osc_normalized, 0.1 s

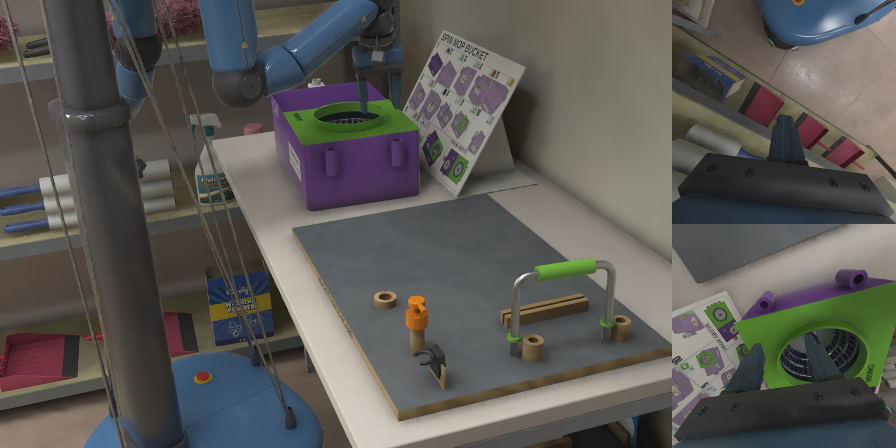R 407 -219 1006, 9 10 -99, -88 47 -4, 56. L 73 431 671, 0 0 -100, -100 -3 0, 0. Base. Camera -602 -1446 1487, 53 74 -43, 80 -60 -6

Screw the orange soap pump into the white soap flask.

[-0.059, -0.141, -0.012, -0.013, 0.002, -0.011, -0.20, 0.000, 0.000, 0.000, 0.000, 0.000, 0.000, 1.00, 0.000, 0.000, 0.000]
